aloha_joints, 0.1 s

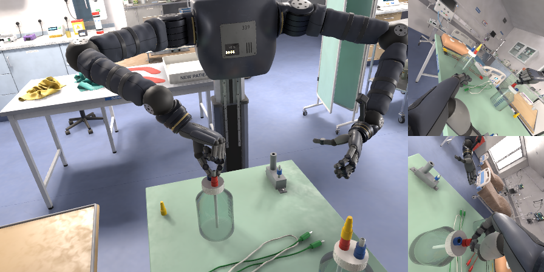R joints 88 56 -103 102 102 -31 -51, 560 -170 208, 37 3 -93, 15 99 9, 0, tips 14 39 123, 16 56 125, 6 45 63, -10 43 56, -22 42 51. L joints 64 65 -114 99 48 32 93, 460 171 143, -6 -96 -26, -100 7 -1, 96, tips 15 30 112, 21 -124 112, 4 -124 114, -13 -125 110, -29 -120 89. Torso joints 771. Base. Camera 1173 -233 652, -87 7 -48, 12 99 -8
[1.119, 1.136, -1.982, 1.736, 0.841, 0.560, 1.632, 1.00, 0.015, 0.030, 0.112, 0.021, -0.124, 0.112, 0.004, -0.124, 0.114, -0.013, -0.125, 0.110, -0.029, -0.120, 0.089, 1.542, 0.976, -1.802, 1.782, 1.784, -0.544, -0.896, 0.00, 0.014, 0.039, 0.123, 0.016, 0.056, 0.125, 0.006, 0.045, 0.063, -0.010, 0.043, 0.056, -0.022, 0.042, 0.051, 0.771, 0.000, 0.000, 0.000]

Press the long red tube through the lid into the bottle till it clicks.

[1.125, 1.127, -1.985, 1.725, 0.838, 0.559, 1.645, 1.00, 0.014, 0.031, 0.112, 0.021, -0.123, 0.112, 0.004, -0.124, 0.114, -0.013, -0.125, 0.110, -0.029, -0.121, 0.089, 1.500, 0.958, -1.805, 1.744, 1.801, -0.536, -0.935, 0.00, 0.017, 0.054, 0.118, 0.019, 0.041, 0.119, 0.006, 0.045, 0.062, -0.010, 0.043, 0.055, -0.022, 0.042, 0.051, 0.769, 0.000, 0.000, 0.000]
